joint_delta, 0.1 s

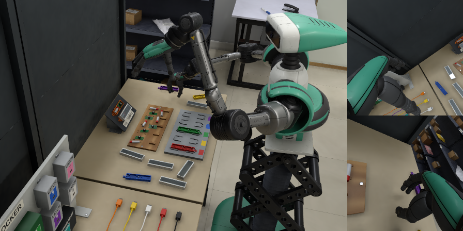R joints 60 53 -65 110 31 -88 84, 533 -242 892, 3 -1 -100, 85 -53 2, 39, tips 15 20 124, 24 74 125, 7 74 126, -10 40 66, -22 39 60. L joints 108 54 -41 83 71 -115 18, 480 365 1332, 0 0 -100, -100 0 0, 96, tips 15 12 123, 21 -106 124, 4 -106 125, -13 -107 122, -28 -104 102. Torso joints 264. Base. Camera 194 1429 1946, 16 -80 -57, -97 -24 6

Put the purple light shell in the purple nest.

R517460503419490425582499t500500500i500500500m500500500r500500500l501500499 L498501500501501501500500 T501 B500500500
